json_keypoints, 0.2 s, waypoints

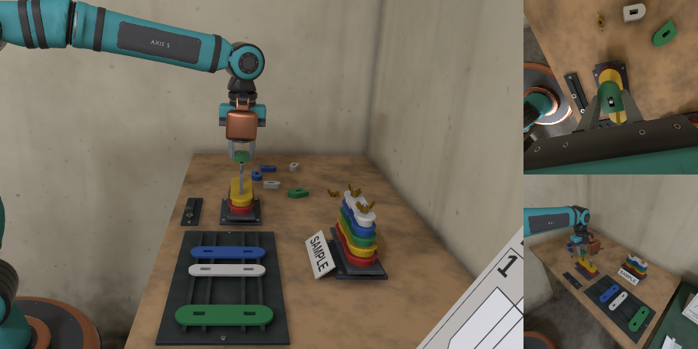R 612 282 142, 0 0 -100, 98 20 0, 37. Camera 830 -779 465, -15 93 -33, 99 17 3
{"arm": {"points": [611.9, 282.0, 262.2, 584.0, 276.1, 142.3, 639.5, 287.7, 142.2]}}

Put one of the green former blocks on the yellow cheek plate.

{"arm": {"points": [611.7, 281.4, 233.8, 589.5, 277.0, 113.8, 634.3, 286.4, 113.9]}}
